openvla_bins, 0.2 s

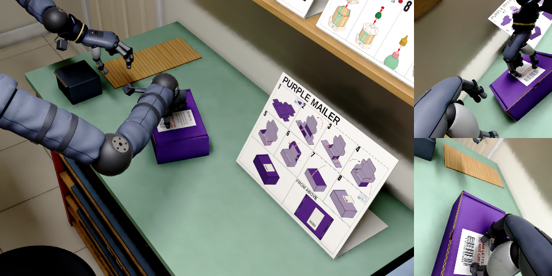R -114 -59 1710, 2 74 67, 7 -67 74, 24, tips 15 20 124, 15 73 125, 6 43 74, -9 40 65, -21 39 59. L -272 -214 1731, 28 70 66, -96 26 14, 59, tips 15 -10 125, 23 -84 126, 7 -84 125, -10 -40 66, -22 -39 60. Base. Camera 1182, -1 -75 -67

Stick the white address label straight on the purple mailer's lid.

120 120 119 128 128 128 66 128 128 128 128 129 128 128 128 128 128 128 128 128 128 128 127 127 129 128 128 129 158 128 128 128 128 128 128 128 128 128 128 128 128 128 128 128 128 128 128
